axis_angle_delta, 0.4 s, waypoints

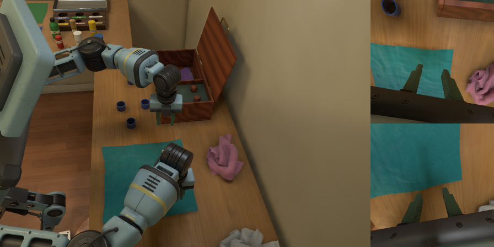R 615 -158 103, -1 0 -100, 100 0 -1, 40. L 630 126 147, -1 0 -100, 99 -16 -1, 40. Base. Camera 507 -596 959, 18 64 -74, 98 -19 7

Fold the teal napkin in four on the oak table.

right position: 5.9 0.0 -5.3; rotation: -0.27 -0.96 -0.02 0.4
left position: 4.4 -0.2 -9.7; rotation: -0.02 -0.06 1.00 7.9
base: 0.0 0.0 0.0
